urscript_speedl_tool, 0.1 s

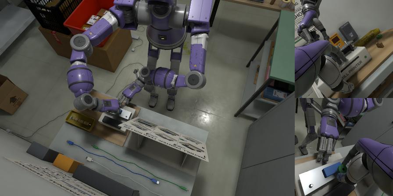R -238 948 409, 0 100 0, 97 0 25, 11, tips 15 29 124, 15 65 125, 7 45 63, -10 43 56. L -199 1034 497, -36 85 -38, 59 52 62, 60, tips 15 -10 124, 24 -84 125, 6 -85 125, -10 -40 66. Base. Camera 1086, -5 89 45, 100 6 0

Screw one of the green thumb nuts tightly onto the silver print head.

speedl(in_tool([-0.110, 0.124, 0.000, -0.01, 0.00, -0.68]), a=5) # right
rq_move(255) # right
set_thumb([0.000, 0.000, 0.000]) # right
set_index([0.000, 0.000, 0.000]) # right
set_middle([0.000, 0.000, 0.000]) # right
set_ring([0.000, 0.000, 0.000]) # right
speedl(in_tool([0.000, 0.000, 0.000, 0.00, 0.00, 0.00]), a=5) # left
rq_move(135) # left
set_thumb([0.000, 0.000, 0.000]) # left
set_index([0.000, 0.000, 0.000]) # left
set_middle([0.000, 0.000, 0.000]) # left
set_ring([0.000, 0.000, 0.000]) # left
set_base([0.000, 0.000, 0.00])
